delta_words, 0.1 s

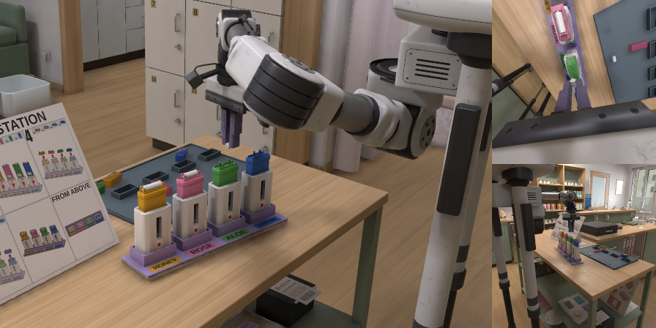R -8 493 1277, 0 100 0, -68 0 73, 11. Base. Camera 702, 2 39 92, 100 -5 0

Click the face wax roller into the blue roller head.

R right 21 down 3 away 20 tipaway 0 close 11 B500500500
